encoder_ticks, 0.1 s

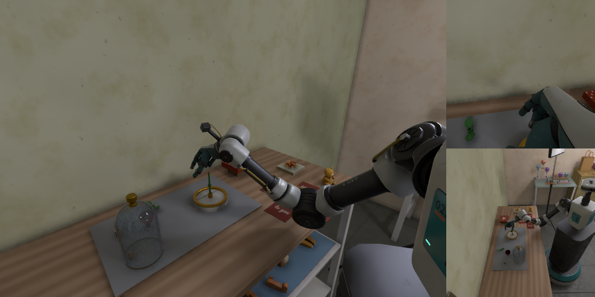R joints 36 21 102 5 -84 72, 624 -374 157, 53 32 -78, 50 -86 -1, 33, tips 15 13 124, 15 80 126, 7 44 74, -10 40 66, -21 39 60. Torso joints 269. Base. Camera 321 293 540, 25 -89 -38, -97 -26 -3
2461,2291,3211,2102,1091,2869,33,15,13,124,15,80,126,7,44,74,-10,40,66,-21,39,60,269,0,0,2048

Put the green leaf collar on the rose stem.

2554,2201,3075,2012,1123,2816,33,15,13,124,15,80,126,7,44,74,-10,40,66,-21,40,59,269,0,0,2048
